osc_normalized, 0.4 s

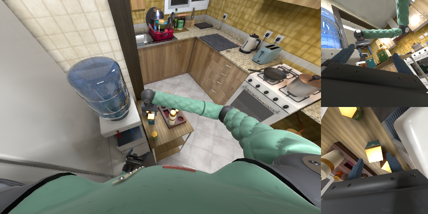R 569 37 131, 0 0 -100, 14 99 0, 66. L 328 129 16, 41 -54 73, -18 -84 -52, 110. Base. Head -4 54. Camera 130 -6 831, 58 -4 -81, -7 -100 0

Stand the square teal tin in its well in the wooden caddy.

[-0.002, -0.003, -0.221, 0.000, 0.000, 0.000, -0.19, 0.000, 0.000, 0.000, 0.000, 0.000, 0.000, -1.00, 0.000, 0.000, 0.000, 0.000, 0.000]
